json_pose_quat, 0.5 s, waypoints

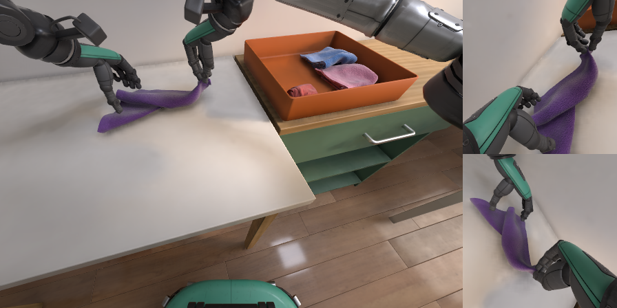R 663 74 859, 3 4 -100, 60 80 5, 0, tips 15 40 124, 16 57 125, 4 52 126, -13 48 122, -27 50 109. L 614 264 839, 3 -2 -100, -99 11 -3, 81, tips 15 1 125, 21 -95 125, 4 -94 125, -12 -95 121, -27 -94 107. Base. Head 0 32. Camera 245 0 1087, 59 0 -80, 0 -100 0
{"right": {"position": [0.663, 0.074, 0.859], "rotation": [0.008, 0.315, 0.949, 0.021], "gripper": 0.000, "thumb": [0.015, 0.040, 0.124], "index": [0.016, 0.057, 0.125], "middle": [0.004, 0.052, 0.126], "ring": [-0.013, 0.048, 0.122], "little": [-0.027, 0.050, 0.109]}, "left": {"position": [0.614, 0.264, 0.839], "rotation": [0.005, -0.667, 0.745, -0.016], "gripper": 0.081, "thumb": [0.015, 0.001, 0.125], "index": [0.021, -0.095, 0.125], "middle": [0.004, -0.094, 0.125], "ring": [-0.012, -0.095, 0.121], "little": [-0.027, -0.094, 0.107]}, "base": [0.000, 0.000, 0.000], "head": [-0.001, 0.559]}

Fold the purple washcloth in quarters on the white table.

{"right": {"thumb": [0.019, 0.074, 0.106], "index": [0.020, 0.037, 0.117], "middle": [0.005, 0.041, 0.120]}, "left": {"position": [0.615, 0.264, 0.847], "thumb": [0.015, 0.002, 0.124], "index": [0.022, -0.094, 0.125], "little": [-0.028, -0.096, 0.107]}}
